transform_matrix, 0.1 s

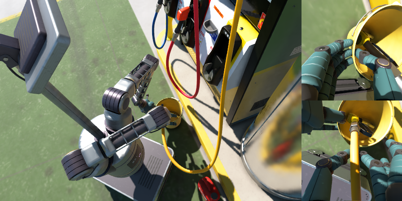R 109 455 388, -22 26 -94, 92 38 -11, 0, tips 0 -12 231, 37 124 232, 0 9 235, -37 124 232. L -38 567 247, 26 27 -93, 91 26 32, 1, tips 0 22 231, 37 -8 233, 0 -7 234, -37 -2 232. Camera 612 -152 2184, -33 36 -87, 89 43 -16
right matrix: -0.322 0.920 -0.224 0.109 0.889 0.375 0.263 0.455 0.326 -0.114 -0.938 0.388; gripper: 0.000; thumb: 0.000 -0.012 0.231; index: 0.037 0.124 0.232; middle: 0.000 0.009 0.235; ring: -0.037 0.124 0.232
left matrix: -0.326 0.910 0.255 -0.038 0.929 0.258 0.266 0.567 0.176 0.324 -0.929 0.247; gripper: 0.001; thumb: 0.000 0.022 0.231; index: 0.037 -0.008 0.233; middle: 0.000 -0.007 0.234; ring: -0.037 -0.002 0.232

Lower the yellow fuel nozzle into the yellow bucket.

right matrix: -0.321 0.920 -0.224 0.109 0.887 0.375 0.269 0.445 0.332 -0.113 -0.937 0.381; thumb: 0.000 0.009 0.220; middle: 0.000 -0.027 0.215; ring: -0.037 0.125 0.232
left matrix: -0.321 0.910 0.261 -0.038 0.931 0.253 0.264 0.567 0.175 0.328 -0.928 0.247; gripper: 0.000; thumb: 0.000 0.009 0.226; index: 0.037 0.000 0.229; middle: 0.000 -0.005 0.233; ring: -0.037 0.003 0.230
